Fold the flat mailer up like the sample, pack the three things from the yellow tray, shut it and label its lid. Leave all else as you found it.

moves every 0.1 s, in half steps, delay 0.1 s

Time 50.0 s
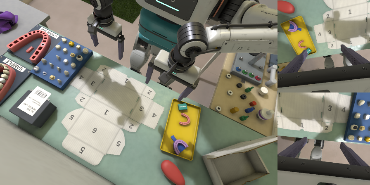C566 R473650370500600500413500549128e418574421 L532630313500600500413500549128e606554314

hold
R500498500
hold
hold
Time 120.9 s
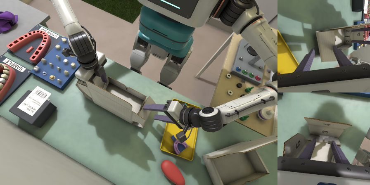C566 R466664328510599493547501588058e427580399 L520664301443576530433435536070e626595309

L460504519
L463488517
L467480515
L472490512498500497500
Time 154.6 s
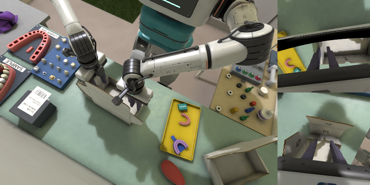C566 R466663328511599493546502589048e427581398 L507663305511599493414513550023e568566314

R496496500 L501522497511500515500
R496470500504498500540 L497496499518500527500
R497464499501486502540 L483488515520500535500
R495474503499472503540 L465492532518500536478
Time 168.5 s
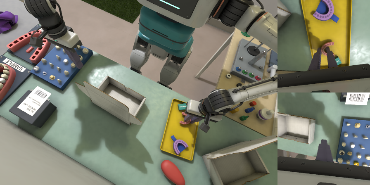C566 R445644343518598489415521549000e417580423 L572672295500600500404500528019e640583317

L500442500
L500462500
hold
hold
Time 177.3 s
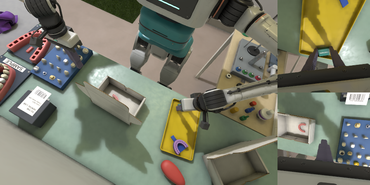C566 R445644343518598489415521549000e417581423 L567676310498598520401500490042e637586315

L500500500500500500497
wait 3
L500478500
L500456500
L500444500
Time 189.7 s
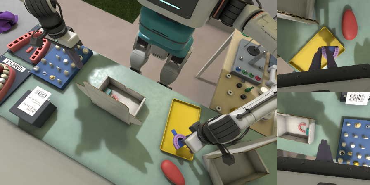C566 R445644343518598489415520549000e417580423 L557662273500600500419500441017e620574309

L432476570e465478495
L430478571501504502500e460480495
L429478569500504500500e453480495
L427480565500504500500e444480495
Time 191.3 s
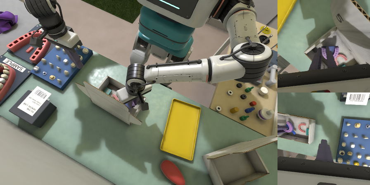C566 R445644343518598489415520549000e417580423 L503672310500600500413500450017e573578308

L502522499
hold
hold
hold
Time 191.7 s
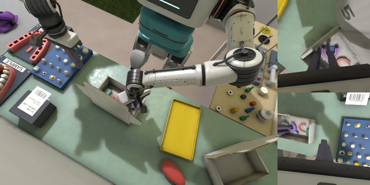C566 R445644343518598489415521549000e417580423 L503677310500600500413500450026e573580308

hold
R520514491500500507526 L500470500500514507500
R542528480498500513500 L500442500499528514500e541468495
R556534477498500517500 L501430497500534516500e546464496
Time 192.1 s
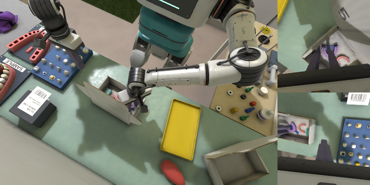C566 R449647341513599489415517549012e417580420 L503670310495600500409495459026e577576308

R559536475499502519500 L500430500501534513500
R560540472498502520500e528488433 L501434497502534515500
R558542473498500520500 L505440493500534516500
R547548477497500515500 L516452479500534516500
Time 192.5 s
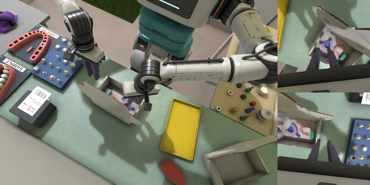C566 R462655335498599488413504550026e423578405 L504656309483599503403484484026e588572307

R534558483499500510500 L525466467499534514474
R515558486 L532478456501534513500
R503554494501500502474 L537486448502534515500
R498544497500500500500 L540488445500534516500
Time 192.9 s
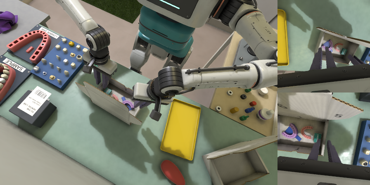C566 R466667332493599489413499550026e427583398 L510650300474596509404473509000e602576305

R499534498 L537488444500534516500
R498520501 L530488443499534514500
L520488442499534514500
R500502500 L503486441499534514500e489516497
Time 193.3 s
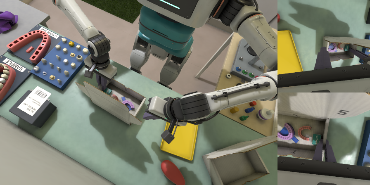C566 R466672332493599488413500550008e427586398 L517647288466592517413462532000e609582305

L487486445499532514500e466510494
L478490471499520510500
L478498499
L490500515
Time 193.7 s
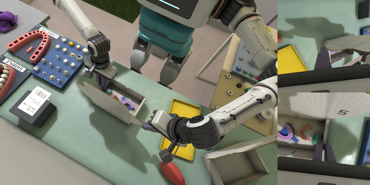C566 R466672332493599488413500550008e427586398 L513645281462590523422456545000e604583304

L501500522
L505500536
L502502547
L492502553
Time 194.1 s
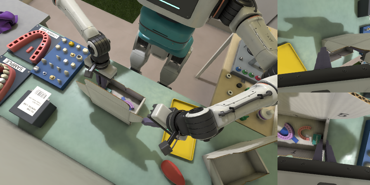C566 R466672332493599488414500551008e427586398 L515645287462590522422456545000e608583305

L481502555
L469500550
L461500541
L460500530e470492496
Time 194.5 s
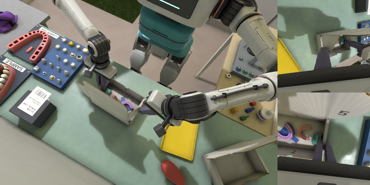C566 R466672332493599489414499551008e427586398 L509645298462590522422456545000e607582305

L461502520e466492497
L458502508e461496497
R503502498500498500517 L462502499
L493502500
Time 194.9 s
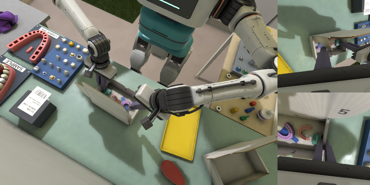C566 R466672332492599489414499551008e427586397 L501645300462590522422456545000e599581304

L529500502499500498500
L553500499490500490500
L556502497480498482500
L546510503478498478500
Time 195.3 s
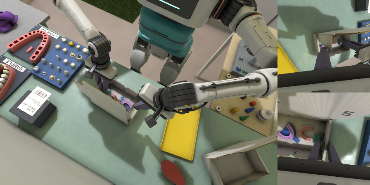C566 R466672332493599489414499550025e427586397 L510646300469594515419465547000e605578305

L531520510477498476526
L513534518477498476500e458470504
R500494500499498498500 L495544524475498477500
R498468501497498490500 L487558526478498478500
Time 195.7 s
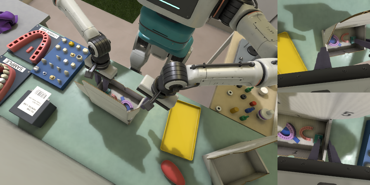C566 R466672332493599488413500550025e427586398 L513652303485599497414488550015e597572306

R498440501494500482500 L488566523483498482500
R487426498495498475500 L493568511490500490500
R475426496496498472474 L496564500496500498474
R451438491494498473500e475494556 L498552497e486524496
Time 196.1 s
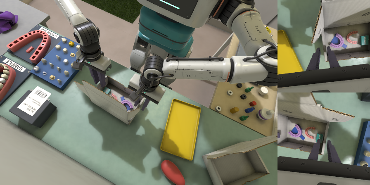C566 R464657331510598484414517549025e421583408 L511667306494599488413500550026e587576306

R433456488495498475500 L499538498e490512499
R425464483494498473500 L500520500e497506499
R426470476495498475500
R437476463496498477500 L503518501500500500500
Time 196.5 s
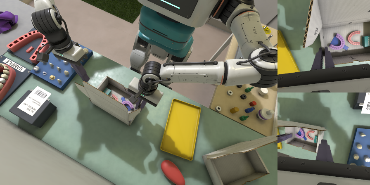C566 R448648328529594480419535546000e418585416 L511670306493599488413500550008e586577306

R453484455495498480500
R475492468
R491498489499500498500
hold
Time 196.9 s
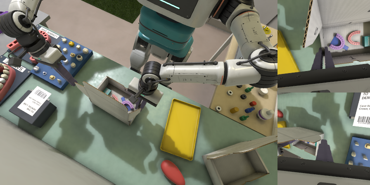C566 R442646322538590478422544544000e419587412 L511670306493599488414500550008e586577306

hold
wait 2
R498502497
hold
R500502496
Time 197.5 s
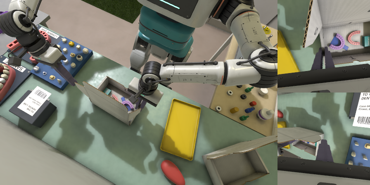C566 R442646322538590478422544544000e419587412 L511670306493599488414500550008e586577306

hold
hold
hold
R506500494502502499500
R513500490
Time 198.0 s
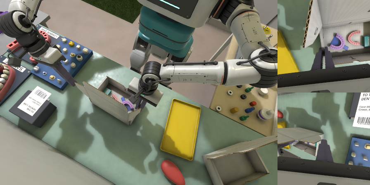C566 R442646322538590478422544545000e419587412 L511670306493599488414500550008e586577306

R515500498
R516500512
R526500522
R538502526
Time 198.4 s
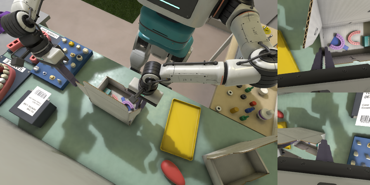C566 R445645323537590478422544546000e419587414 L511670306493599488413500550008e586577306

R549502520
R556502509
R558502496
R555502487e509490479
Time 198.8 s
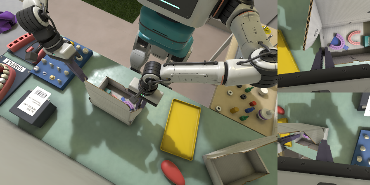C566 R455645327537590478422543546000e418587415 L511670306493599488413500549008e586577306

R545502478
R536502474
R527502466
R519502466
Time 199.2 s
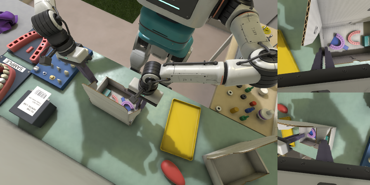C566 R465645323538590478422543545000e421585409 L511670306493599488413500549008e586577306

R502502492
R484500523500500500500
R464484546503500505500
R460462546506500510500
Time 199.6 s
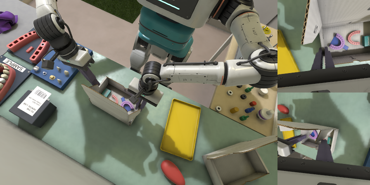C566 R464645324537590479422543546000e419585412 L511670306493599488413500549008e586577306

R480440517507500512500
R506426483507500512500
R521420465510500513500e538442441
R525418463509500511500
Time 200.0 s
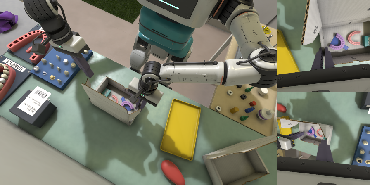C566 R461631326529594483419534548000e423575407 L511670306493599488413500549008e586577306

R525420460507500512500
R523428456507500512500
R520448440507500512500
R518472427506500510500
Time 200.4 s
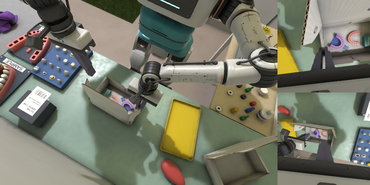C566 R466614317521597489416524549000e436565392 L511670306493599488413500549008e586577306

R512504437505500509500
R504526456501500506500
R498528476
R498520492
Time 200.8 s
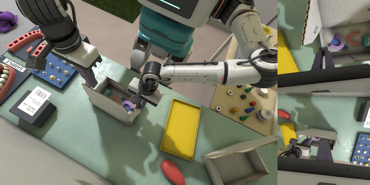C566 R469615305515598492415517550000e446566383 L511670306493599488413500549008e586576306

R504514507
R510516517
R515522526
R520532535
